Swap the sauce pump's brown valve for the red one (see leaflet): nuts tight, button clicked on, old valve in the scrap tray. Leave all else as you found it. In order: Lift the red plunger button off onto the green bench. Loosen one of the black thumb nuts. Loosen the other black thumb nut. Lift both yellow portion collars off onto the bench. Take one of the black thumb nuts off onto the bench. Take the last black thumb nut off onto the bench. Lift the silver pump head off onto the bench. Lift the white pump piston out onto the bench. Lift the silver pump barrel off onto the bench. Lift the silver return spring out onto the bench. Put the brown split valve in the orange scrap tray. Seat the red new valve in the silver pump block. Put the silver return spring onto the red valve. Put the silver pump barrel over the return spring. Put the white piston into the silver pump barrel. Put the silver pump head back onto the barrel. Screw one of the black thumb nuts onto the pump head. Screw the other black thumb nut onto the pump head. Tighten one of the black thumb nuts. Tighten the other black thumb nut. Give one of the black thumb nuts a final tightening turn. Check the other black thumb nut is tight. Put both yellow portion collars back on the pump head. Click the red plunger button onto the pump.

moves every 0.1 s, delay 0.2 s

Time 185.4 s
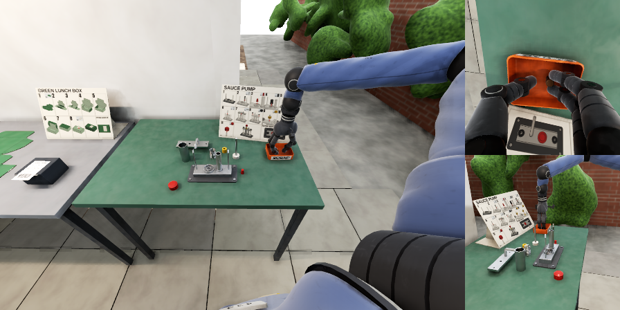C543 R567648418500600500400500492023t500477676i515523678m485522678e647527355

Ri500501500
Ri500499500m500501500
Ri500498500m500499500
Ri500497500
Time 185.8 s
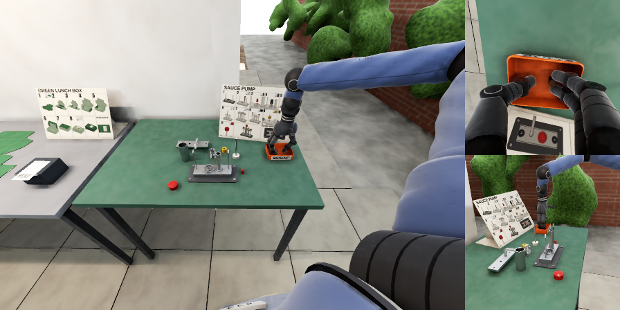C543 R567648418500600500400500492028t500476676i515526678m485526678e647527355

Ri500497500m500498500
Ri500497500m500498501
hold
R499496499i500498500m500499501
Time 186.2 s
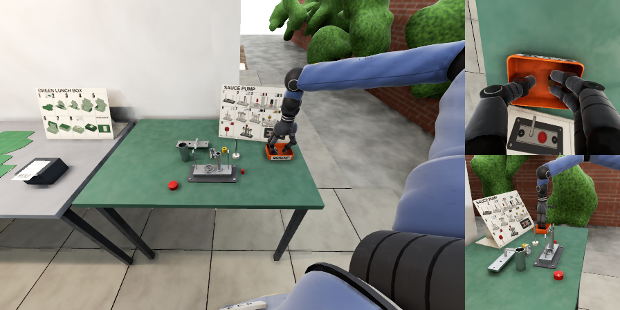C543 R567648418500600500400500492026t500476676i515524678m485524678e647527355

R499488499i500498500m500499500
R498479497500499500500
R492475493500493500500e500490497
R486476490500487500500e495487500
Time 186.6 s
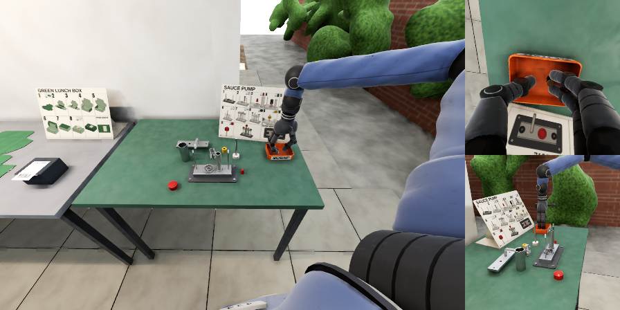C543 R567645418500600500400500492024t500476676i515522678m485523679e648526355

R483482489500483500500
R482489488499482500500
R482493487499482500500
R481495486499482500500i500501500
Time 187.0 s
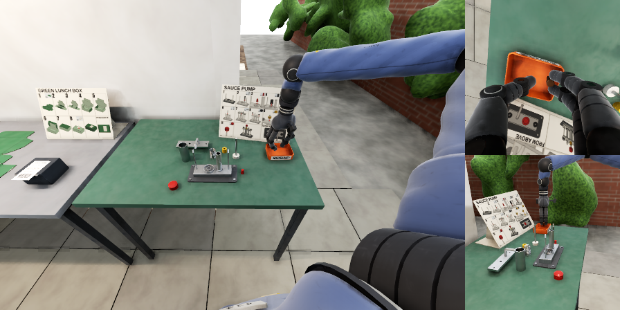C543 R561636414500600500404500471024t500476676i515522678m485522678e647521354

R481496486499482500500e491495506
R481497487500482501500e490493505
R481497487500481501500
R481498487499481501500
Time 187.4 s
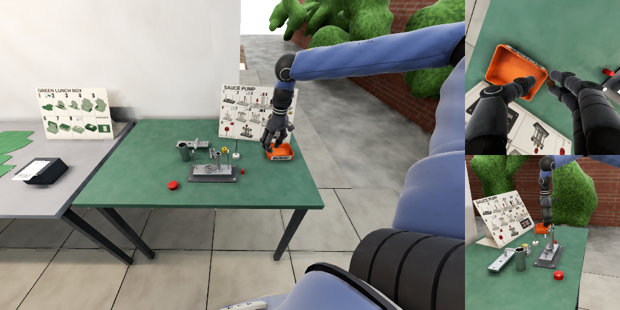C543 R553635409500600499416499446024t500476676i515522678m485522678e642518356

R482499487499482500500m500500499
R482499487499482500500
R481498487500482501500
R481499487500482501500i500500499e490495505
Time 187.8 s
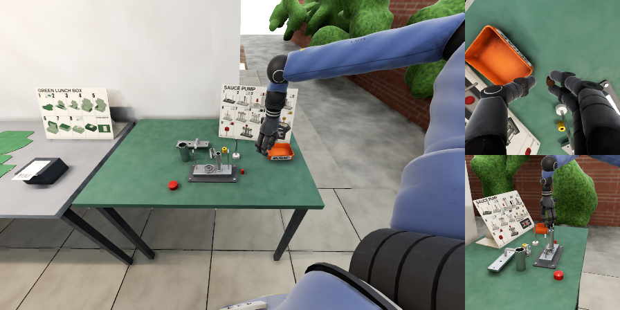C543 R544635403500600498435499424024t500476676i515523678m485522678e637515359

R481499486499482501500
R481499487499482500500
R482500487500481500500m500500501
R481500487500481501500
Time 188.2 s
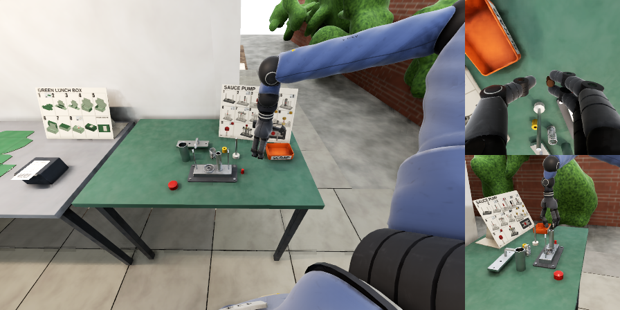C543 R536635398500600497459497409024t500476676i515523677m485522677e632512362

R481500487499482501500e487496507
R481501486499482501500i500500501e485495507
R482501486500482500500m500501500
R482501487500482500500
